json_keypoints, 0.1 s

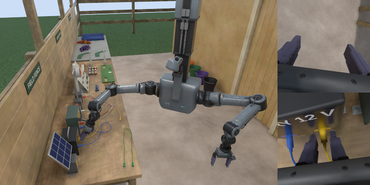R 577 -609 66, 38 -41 -83, -82 -57 -10, 28. L 394 402 23, 14 -6 -99, 37 -92 11, 94. Base. Camera 1463 248 1127, -80 -34 -50, -39 92 0
{"right": {"points": [531.9, -560.0, 165.8, 597.1, -595.0, 68.3, 557.7, -622.3, 63.7]}, "left": {"points": [377.3, 409.2, 141.9, 415.5, 349.7, 29.5, 373.3, 454.8, 17.2]}, "base": [0.0, 0.0, 0.000]}

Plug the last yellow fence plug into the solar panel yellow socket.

{"right": {"points": [532.2, -560.4, 167.3, 597.4, -595.3, 69.8, 558.0, -622.6, 65.1]}, "left": {"points": [377.6, 408.9, 141.9, 415.9, 349.3, 29.6, 373.7, 454.5, 17.2]}, "base": [0.0, -0.1, 0.000]}
